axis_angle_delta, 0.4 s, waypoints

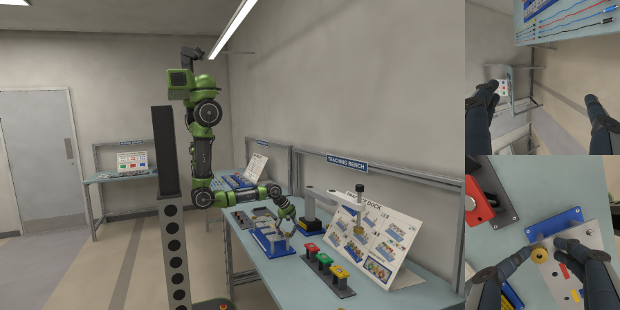R 435 -254 926, -2 1 -100, -95 30 2, 34, tips 0 -26 145, 12 25 147, -12 24 147. L 93 630 1134, 3 82 -58, -2 -58 -82, 126, tips 0 75 145, 12 -74 147, -12 -74 147. Base. Camera -92 -1285 1522, 25 96 -16, 96 -26 -6

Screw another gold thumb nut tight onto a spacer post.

right position: 0.9 0.5 0.0; rotation: -0.80 0.60 -0.08 0.1; gripper: 3.2; thumb: 0.0 0.1 0.0; index: 0.0 0.0 0.0; middle: 0.0 0.0 0.0
left position: 0.1 0.1 -0.1; rotation: -0.79 0.56 -0.26 0.1
